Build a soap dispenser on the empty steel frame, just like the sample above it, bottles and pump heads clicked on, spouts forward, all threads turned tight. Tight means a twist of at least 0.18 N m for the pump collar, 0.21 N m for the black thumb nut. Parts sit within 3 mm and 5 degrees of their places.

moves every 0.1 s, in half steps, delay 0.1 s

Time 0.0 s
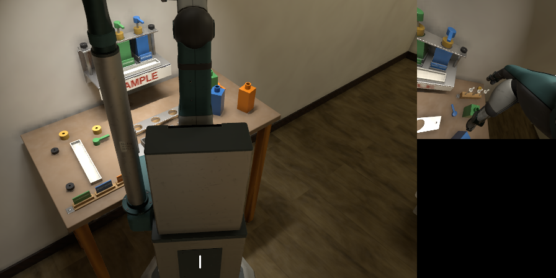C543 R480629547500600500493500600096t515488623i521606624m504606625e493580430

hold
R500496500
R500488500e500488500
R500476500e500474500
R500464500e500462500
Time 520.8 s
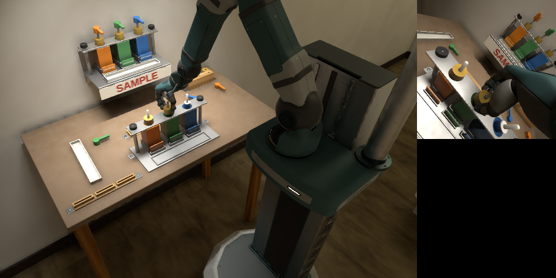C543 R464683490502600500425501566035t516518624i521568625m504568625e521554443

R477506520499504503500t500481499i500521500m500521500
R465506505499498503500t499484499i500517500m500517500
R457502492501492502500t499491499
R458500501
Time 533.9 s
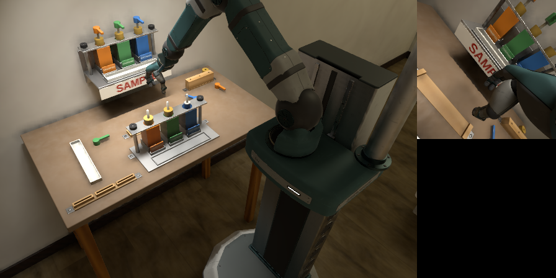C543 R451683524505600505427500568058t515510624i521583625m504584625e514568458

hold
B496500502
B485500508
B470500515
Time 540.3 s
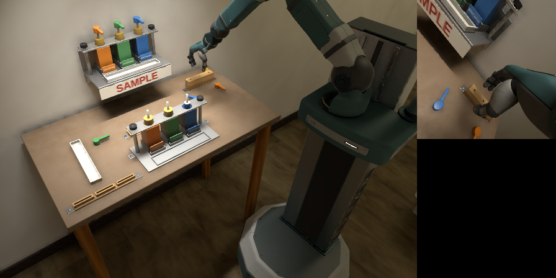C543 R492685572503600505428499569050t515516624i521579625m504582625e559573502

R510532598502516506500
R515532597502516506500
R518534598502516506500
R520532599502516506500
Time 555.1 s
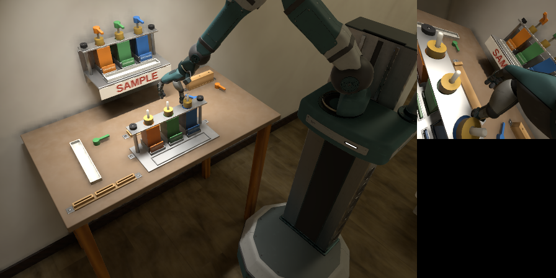C543 R468685509500600500409500541068t516508625i521591626m504591625e548565477

R545500511500504500500t496492499
R541498490t500493500
R525500465500496500500t502497500
R513500454502490499500t504500500
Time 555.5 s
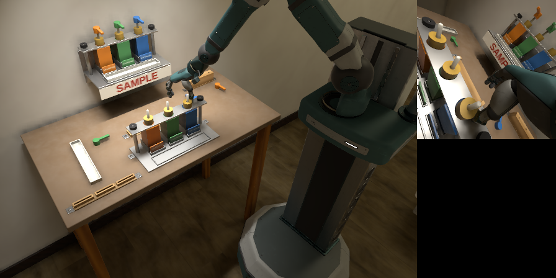C543 R476685510500600500410500543075t511501624i521591626m504591625e552563478

R522500457508484497500t505501500
R535496466513478494500t504502500
R528496477516474495500t502502500
R511500491517474494500t500501500
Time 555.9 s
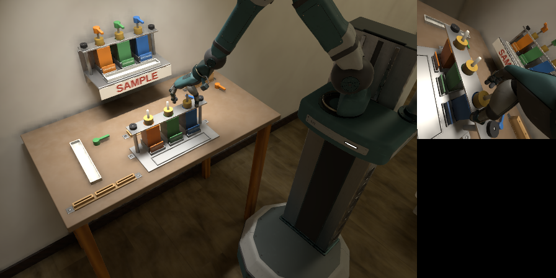C543 R482684502502600507405500530074t515502624i521591626m504591625e554559474

R501504497518474495500
R498502497518474495500
R501500494519474497500
R501500494518476498500
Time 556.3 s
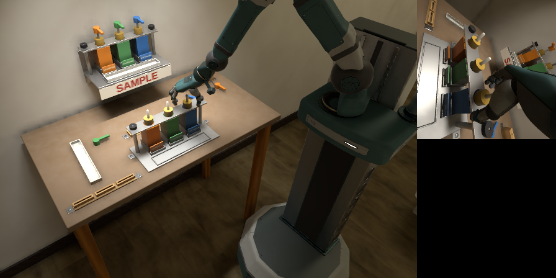C543 R482685501502598521401500511074t515502624i521591626m504591625e554558473

R501500497512486500500
hold
hold
Rt500507500i500496499m500495500
Ri500496499
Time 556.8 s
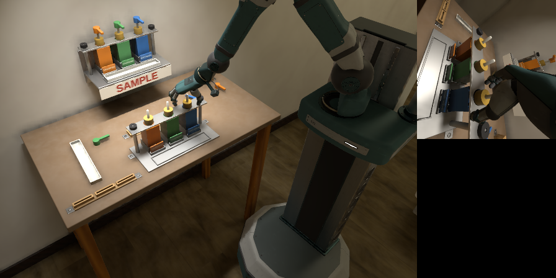C543 R482685501500596528400500502074t515502624i521591626m504591625e554558472

Rt500507500i500495500m500495500
Rt500506500i500494500m500495500
Rt500506500i500494500m500495500
Ri500494500m500495500
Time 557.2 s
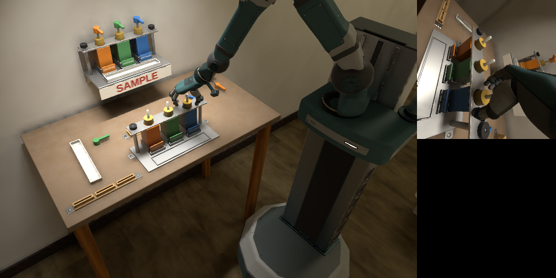C543 R482685501500596528400500502060t515510624i521585625m504585625e554558472

Rt500504500i500495500m500495500
Rt500504500i500495500m500495500
Rt500504500i500495500m500495500
Rt500503500i500496500m500495500
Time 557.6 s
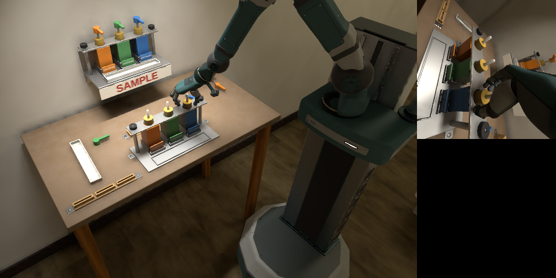C543 R482685501500596528400500502048t515516624i521578625m504579625e554558472

Rt500503500i500496500m500495500
Rt500503500i500496500m500495500
Rt500504500i500496500m500495500
Ri500496500m500495500
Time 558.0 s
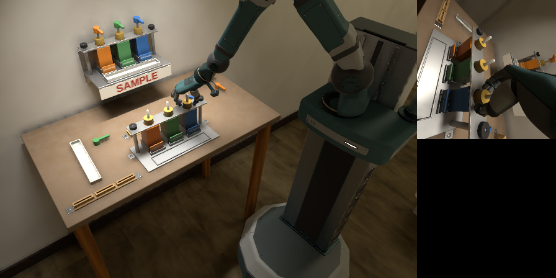C543 R482685501500596528400500502038t515519624i521573625m504573625e554558472

Rt500503500i500496500m500495500
Rt500503500i500496500m500495500
Rt500499500i500496500m500495500
Rt500504500i500498500m500499500
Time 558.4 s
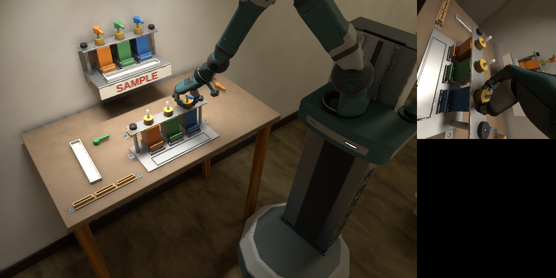C543 R482685501500596528400500502031t515521624i521567625m504566626e554558472

Rt501514497i500493498m500496498
Rt502525494i500487496m500494497
R500500500497502499500t502526492i499486495m500492496
R498500501490512499500t501523494i499486496m501491497
R498500504482524502500t501518496i499489497m501492498
R499498506479530504500
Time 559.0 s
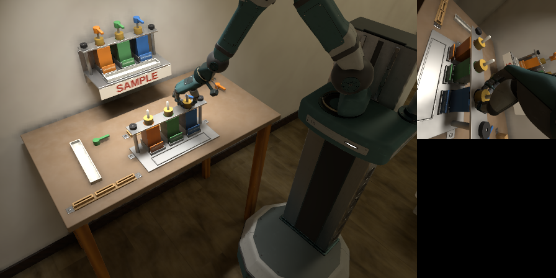C543 R482685501502597525400500506027t515524624i521566625m504566625e554558472

R499498506477532505500
R502500506477532505500t504521494i499489497
R502500506480530506500t506524493i499488496m500491497
R503500505488520503500t508527492i499487496m500489496
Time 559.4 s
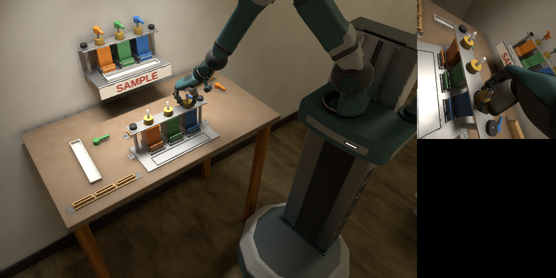C543 R482685501502600508404500528027t511524624i521565625m505567625e554558473

R502500503t509526492
hold
Rt510526492
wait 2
Rt505513497i500493498m500494498
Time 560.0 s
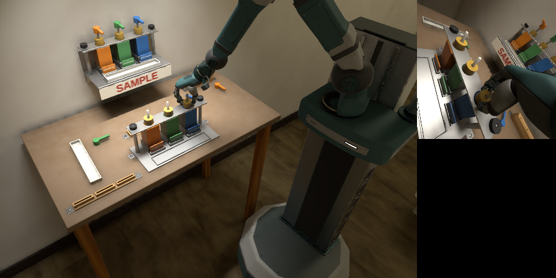C543 R482685501501600503407500536026t512524624i521564625m504567625e554558474

R502502503t499500500i500499500m500499500
Rt499498500i500502500m500502500
Rt500496500i499504500m500504500
Rt502491500i500512500m500511500
R501496502t503490500i500515500m500511500
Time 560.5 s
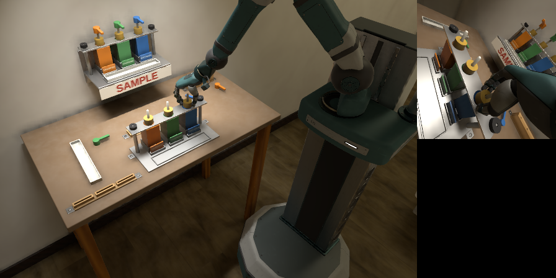C543 R482685501501600503407500536033t511521624i521568625m504570625e554558474

R502468506498502501500t503495500i500510500m500507500
R503444519498508501500i500503500
R507456552495518503500t502501500
R512484585494528506500
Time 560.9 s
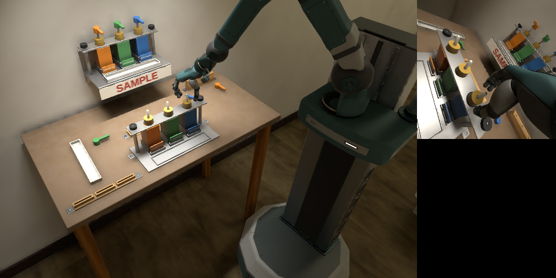C543 R483677504500600501409500540050t514514624i521579625m504579625e558555473

R518508602493532507500
R523520606493534507500
R531524604493534507500
R535524603493534507500
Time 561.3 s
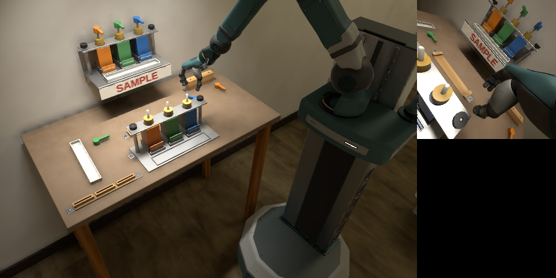C543 R487679525495600496421499561050t515514624i521578625m504579625e560557481

R538524604494534506500
R542524603495532508500
R547524600495532508500
R553524597495532508500
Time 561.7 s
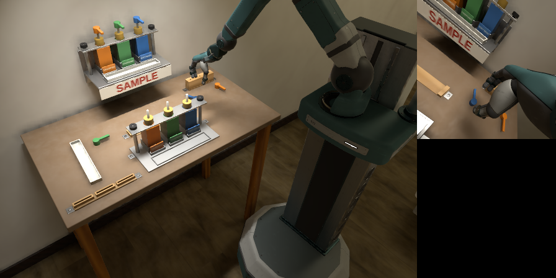C543 R494685546489599493439499579050t515514624i521578625m504579625e560563492

R556524595496532509500
R559524593496532509500
R563522591496530509500
R566522588497530507500
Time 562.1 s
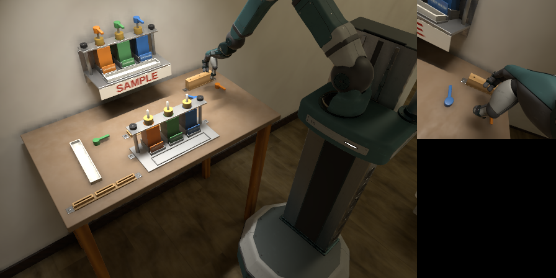C543 R505690566481598493460499591050t515514624i521578625m504579625e564569502

R569522586496530509500
R572524582496530509500
R569534575498528508500
R564544563500524507500
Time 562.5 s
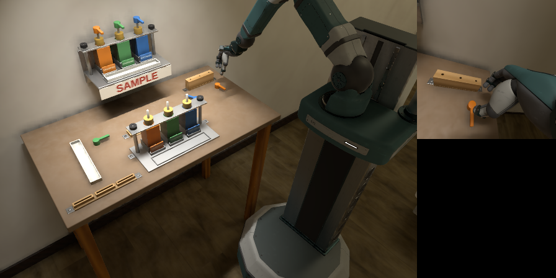C543 R519695584473596495481500598049t515514624i521578625m504579625e569575511

R547548544500516504500
R527544523499508503500
R511534510
R505524504
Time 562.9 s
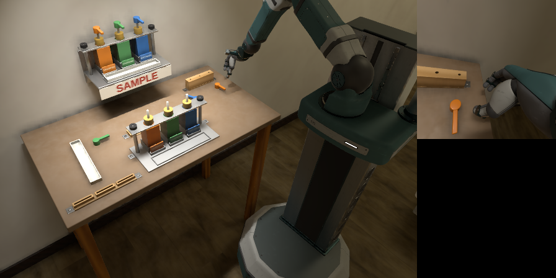C543 R527705592470595497492500600049t515514624i521578625m504579625e572583519

R503512501500500500500
hold
hold
hold
B501500501
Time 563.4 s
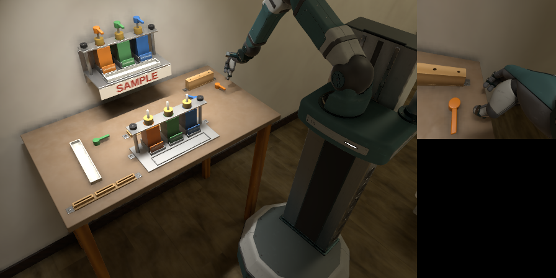C543 R527707592470595497492500600049t515514624i521578625m504579625e572585520

B509500505
B523500512
R498500497 B538501520
R495500496 B549501527
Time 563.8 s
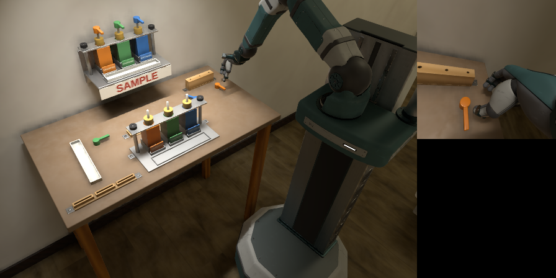C543 R520707586469595496490500599049t515514624i521578625m504579625e568585516

R498500497 B553501528
B550501526
B540501522
B527501515
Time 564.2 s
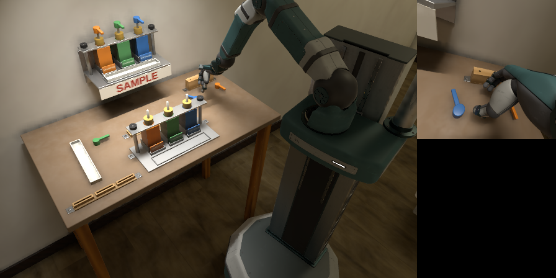C543 R494707562470595494481500598049t515514624i521578625m504579625e548585498

R505500504 B513500505
B512500491
R501500502 B524500478
R495500496 B539499467
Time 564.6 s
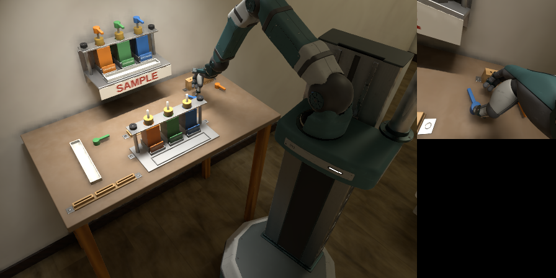C543 R490707558470595494481500598049t515514624i521578625m504579625e541585490

B549498459
R500500500 B552498456
B548498461
B538499469
